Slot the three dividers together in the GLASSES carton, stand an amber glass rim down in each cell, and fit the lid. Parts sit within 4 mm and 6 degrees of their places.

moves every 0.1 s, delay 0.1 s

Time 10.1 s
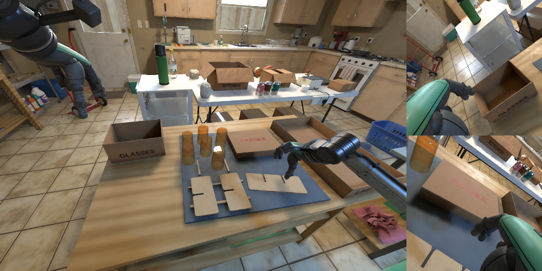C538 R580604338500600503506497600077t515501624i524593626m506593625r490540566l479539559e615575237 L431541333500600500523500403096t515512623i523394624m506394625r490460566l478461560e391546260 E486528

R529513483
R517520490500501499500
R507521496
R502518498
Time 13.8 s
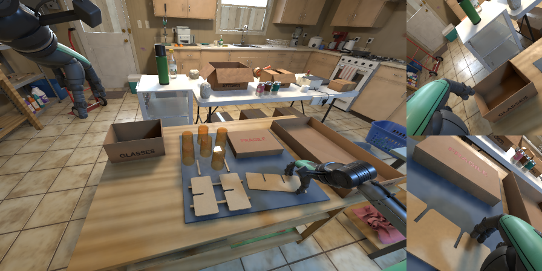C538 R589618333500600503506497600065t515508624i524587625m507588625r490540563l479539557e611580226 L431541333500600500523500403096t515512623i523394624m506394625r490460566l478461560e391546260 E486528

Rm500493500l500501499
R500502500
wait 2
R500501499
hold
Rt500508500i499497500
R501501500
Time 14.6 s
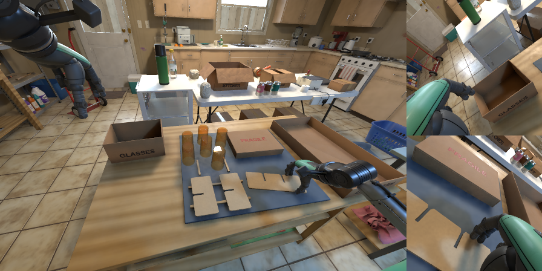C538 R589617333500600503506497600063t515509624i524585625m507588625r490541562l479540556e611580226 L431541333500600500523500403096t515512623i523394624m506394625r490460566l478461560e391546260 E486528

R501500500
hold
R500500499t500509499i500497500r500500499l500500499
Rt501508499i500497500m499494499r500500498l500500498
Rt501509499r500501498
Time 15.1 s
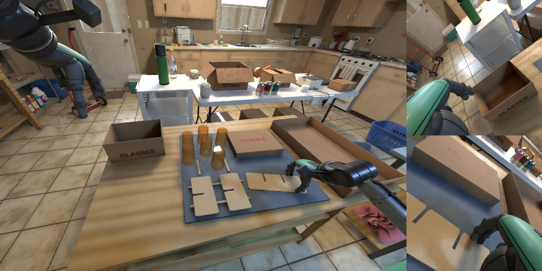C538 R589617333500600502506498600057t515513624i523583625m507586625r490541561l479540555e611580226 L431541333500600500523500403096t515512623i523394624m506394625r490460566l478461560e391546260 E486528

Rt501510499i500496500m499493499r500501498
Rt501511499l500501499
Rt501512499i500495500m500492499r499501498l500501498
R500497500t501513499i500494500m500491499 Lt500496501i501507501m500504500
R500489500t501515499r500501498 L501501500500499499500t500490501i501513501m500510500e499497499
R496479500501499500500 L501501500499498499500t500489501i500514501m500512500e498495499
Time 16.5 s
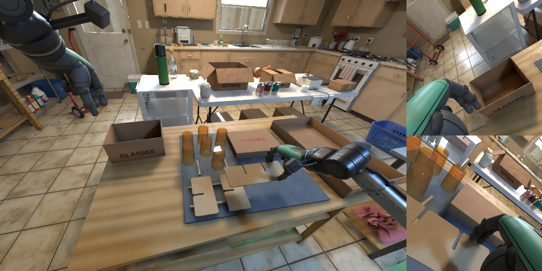C538 R560598335494598516479483596057t514513625i523583626m506586626r490543556l478542551e613578236 L434544333507600497534494406036t515480624i524431626m506427625r490460566l478461560e390541259 E486528

R444484502509484503500 L504506500498493496500t500491500i500504500m500505500e500496500
R444483502510485504500 L504505500498493496500t500497500m500504500e501496501
R444483501511486505500 L504505500497493496500t500499500m500501500e501495501
R445485501513487506500 L504506499497492496500t500496499i500503499m500504499l500500499e501496501
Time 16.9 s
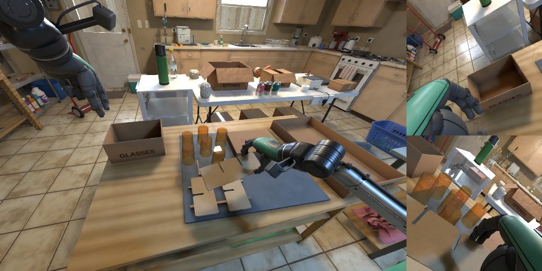C538 R540593336487596525462472588057t514513625i523583626m506586626r490543556l478542551e614576244 L435546333512599495542490410021t515472625i524436626m506435625r490460566l478461560e390540259 E486528

R446484502515488507500 L504505500498492496500t500499500i500501500m500501500e501496501
R448485501516490508500 L504505500498493496500t500498500l501500500e500496500
R451486501517492509500 L504506500498493496500i500499500e501496502
R453487501518493510500 L504505500498493496500e501496501
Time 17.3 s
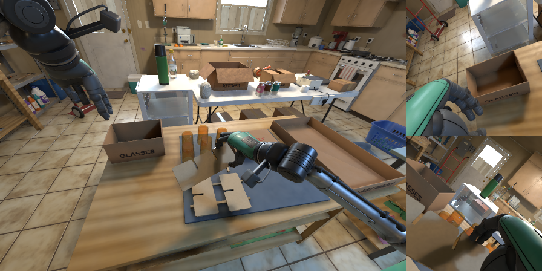C538 R515586337473587542451450571057t514513625i523583626m506586626r490543556l478542551e605585254 L437548333519598492551484416018t515470624i524437626m506437625r490460566l479461559e390538260 E486528

R456488501518493511500 L504506499497493497500e501496501
R457488501517494511500 L504505499498493497500e501495501
R458489501517495511500 L504507499498494497500e500497500
R458489502517495511500 L504506500498494497500e500497500
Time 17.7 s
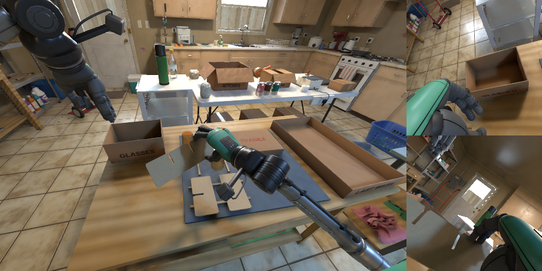C538 R499581338460572556453431555057t514513625i523583626m506586626r490543556l478542551e595594253 L439551333523597491558479421018t515470624i524437625m506437625r490460566l479461560e391537260 E486528

R458489502518494510500 L503505500498495497500e500496500
R458490501517494510500 L503506499498495497500e500498500
R458489501517495510500 L503507499499496498500
R460489501516495510500 L503508499499497498500
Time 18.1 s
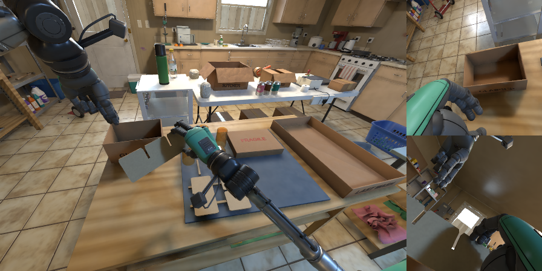C538 R479575339445548568462413530057t514513625i523583626m506586626r490543556l478542551e575605251 L441553333529595491563474427018t515470624i524437625m506437625r490460566l479461560e391535260 E486528

R465492501514496509500 L503508499
R472493501512496507500 L503507499
R480495501509497505500 L503506499
R487496501506498503500 L502504500
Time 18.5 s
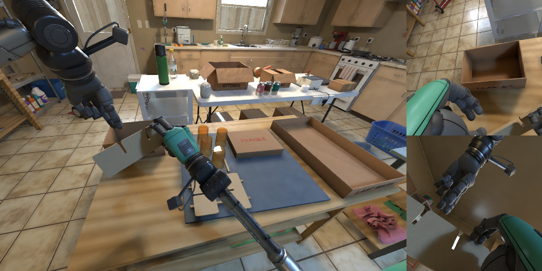C538 R466572340437529572470405512057t514513625i523583626m506586626r490543556l478542551e564608251 L442556332530595491564473428018t515470624i524437625m506437625r490460566l479461560e391537260 E486528

hold
L500500500
hold
hold
hold
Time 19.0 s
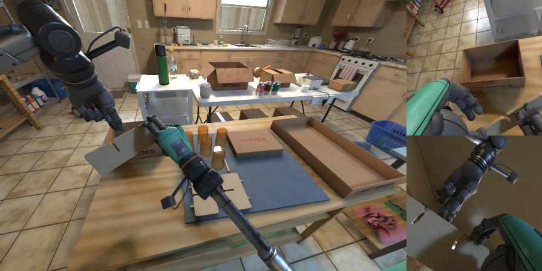C538 R463571340435524572472404507057t514513625i523583626m506586626r490543556l478542551e561608252 L442557332530595491564473428018t515470624i524437625m506437625r490460566l479461560e391537260 E486528

R500500500 L503504498502501500500
L506508497503501500500
L507512496503501500500
L506513497
L505513498
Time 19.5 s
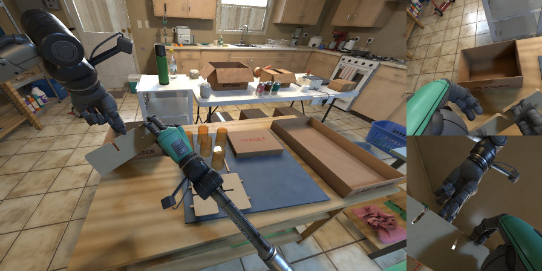C538 R463571340435524572472404507057t514513625i523583626m506586626r490543556l478542551e561608252 L444561332530595494563475427018t515470624i524437625m506437625r490460566l479461560e390540259 E486528

L504511499
L503507500
hold
hold
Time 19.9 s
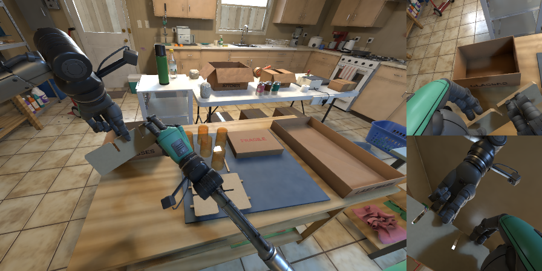C538 R463571340435524572472404507057t514513625i523583626m506586626r490543556l478542551e561608252 L446565331530595494563475427018t515470624i524437625m506437625r490460566l479461560e390541259 E486528

Lt500497500i500502500m500503500
Lt500495500i500505500m500505500
Lm500505500
Lt500495500i500505500m500505500
Lt500496500i500505500m500505500
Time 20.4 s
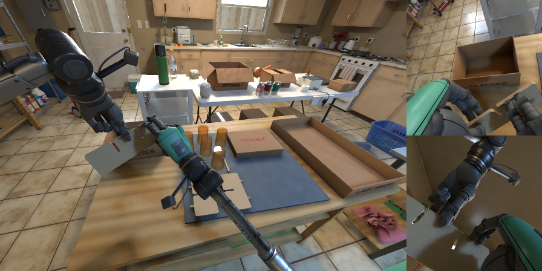C538 R463571340435524572472404507057t514513625i523583626m506586626r490543556l478542551e561608252 L446565331530595494563475427009t515465624i524441625m506442626r490460566l479461560e390541259 E486528

Lt500496500i500505500m500505500
Lt499496500i500505500m500501500
Lt500498499i499501499m500502499
Lt500495498i499502499m500503498r500500498l500500498
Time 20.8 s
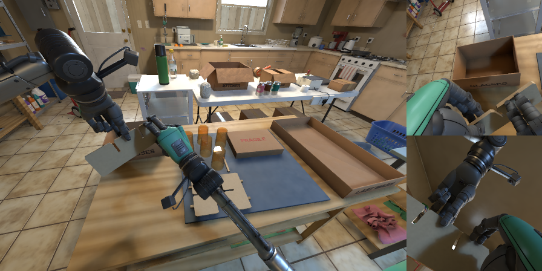C538 R463571340435524572472404507057t514513625i524583626m506586626r490543556l478542551e561608252 L446565331530595494563475427003t515463625i524445626m506445626r490460566l479461560e390541259 E486528

Lr500500497
Lt500494498i500503499m500504498l500500497
Lm500504499r500500497
hold
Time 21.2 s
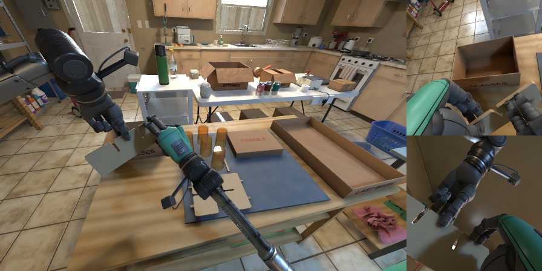C538 R463571340435524572472404507057t514513625i524583626m506586626r490543556l478542551e561608252 L446565331530595494563475427002t515462624i524445625m507446626r490460562l479460556e390541259 E486528

Li499503499r500499498l500499498
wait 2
Rt502512499i500496500m500492499l500499500
Rt501501500i500502500m500499499r499500503l501498503
Rt501489500i500510500m500507500r500497505l501498506
Rt500485500i500513500m500510500r500498505l501498507
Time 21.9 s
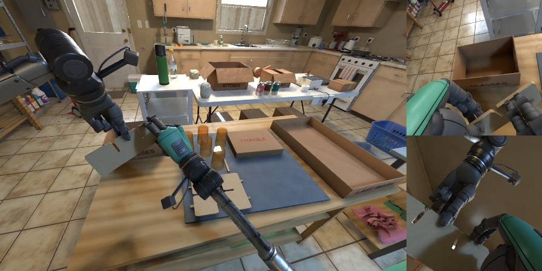C538 R463571340435524572472404507060t515511625i524586626m507587625r490542559l478540554e561608252 L446565331530595494563475427002t515462624i524445625m507446626r490459561l478459555e390541259 E486528

Rt500485500
Rt500493500r500500502
Rr500500502l500500502
Rr500500502
R503499497r500500502
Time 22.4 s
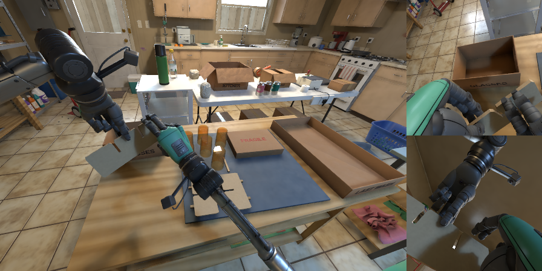C538 R463571340435524572472404507084t515497625i524596626m507596626r490541563l478539559e561608252 L446565331530595494563475427002t515462624i524445625m507446626r490459561l478459555e390541259 E486528

R507497492r500500502
R512495486
R517494481r500500501 L500499499
R517494482 Lt501494498r500499499
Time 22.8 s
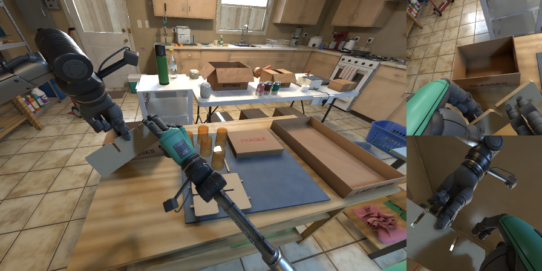C538 R466570337435524572472404507084t515498625i524596626m507596626r490540565l478539560e565608248 L446565331530595494563475427002t515462624i524445625m507446626r490459561l478459555e390541259 E486528

R513495486
R508496491
hold
hold
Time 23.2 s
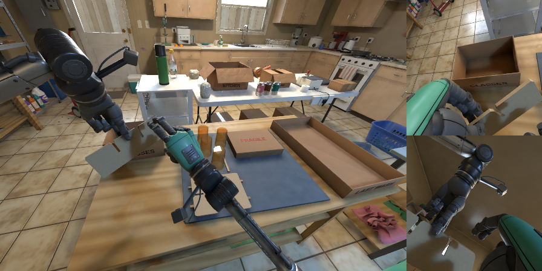C538 R470568332435524572472404507084t515498625i524596626m507596626r490540566l478539560e569608245 L446565331530595494563475427002t516462624i524445625m507446626r490458560l478459555e390541259 E486528

L500500500
hold
R500500499
R503502499499498498500t500504501i500498501m500498500r500500499l501500499 L499500503501501501500
R506505498497497495500t500499500i500501500m499500500r500500501 L498500506
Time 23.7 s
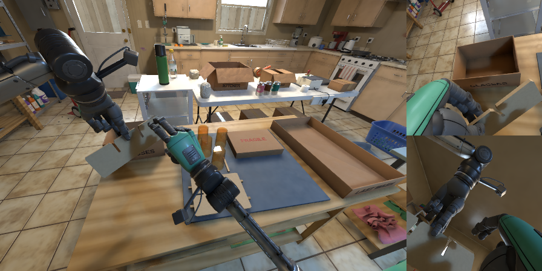C538 R471568331435525572471404507083t515498625i524596626m507595626r490540565l479539560e570608245 L445565332530595494563476426002t516462624i524445625m507446626r490458560l478459555e390541259 E486528

R510508497496494490500t500504500i500498500m500498500r500500499 L497501510501501502500
R512511496494492487500t500508501i500496500m500496500r500500497l500500497 L496502513500502503500
R515513496493491484500t500514501i500493501m500493500 L494502516501502503500
R515514495492490483500t500495499i500503500m500503500r500500502l500500501 L493502519501502503500e505495506
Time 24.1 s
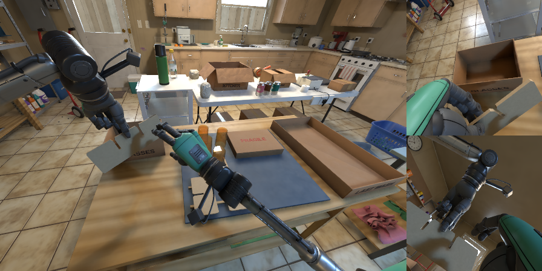C538 R475573330434541563455411511070t515506626i524591626m506591626r490540563l479539557e588597256 L443566337526596494562478425002t516462624i524445625m507446626r490458560l478459555e391541261 E486528

R515514495492490483500i500505499r500500502l500500502 L492503523502503504500
R515514495492490483500r500500502 L491503525502504505500
R515514495493490483500t500496499r500500501l500500501 L491504526502504505500
R516514496493490483500 L490503526502503505500
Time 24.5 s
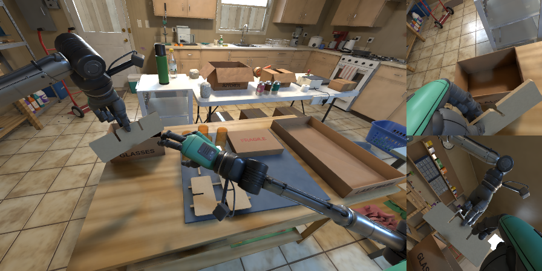C538 R482579327438562549434425511084t515498625i524596625m506596626r490540565l479539559e606573270 L440567346520598495559483421002t516462624i524445625m507446626r490458560l478459555e395539264 E486528

R516514497493491484500e517436521 L491504525502503504500
R515513497493492485500e510446515 L492503523502503504500
R513512496493492486500e504455512 L492503521502503504500
R512511497493492486500 L492502521502503504500
